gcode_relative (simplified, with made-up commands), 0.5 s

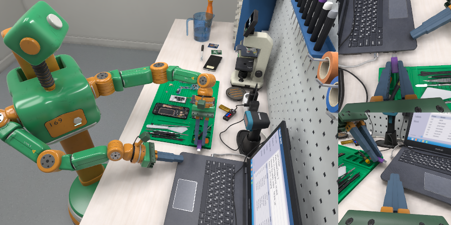R 426 287 791, 41 83 -38, 90 -44 0, 0. L 408 391 796, 42 -40 -82, -68 -73 0, 16. Camera 833 9 1514, -61 36 -70, 54 84 -3

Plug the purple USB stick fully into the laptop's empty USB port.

T2 G91 G1 X2.0 Y1.3 Z-2.1 A0.0 B-0.1 C-0.2 S0.0
